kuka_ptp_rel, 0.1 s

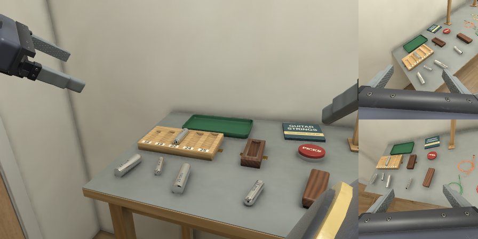R joints 17 -4 -9 136 62 27 84, 393 -250 218, 65 38 -65, 27 -92 -27, 110. L joints 8 -16 -9 139 61 23 54, 388 229 279, 75 -36 -55, -59 -75 -32, 110. Torso joints 505. Camera 24 -150 366, 84 38 -38, 39 -92 -7

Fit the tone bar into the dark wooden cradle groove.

R: PTP_REL {A1 -0.01, A2 0.17, A3 -0.01, A4 -0.07, A5 0.12, A6 -0.05, A7 -0.10}
L: PTP_REL {A1 -0.08, A2 0.18, A3 -0.06, A4 -0.04, A5 0.19, A6 -0.10, A7 -0.17}
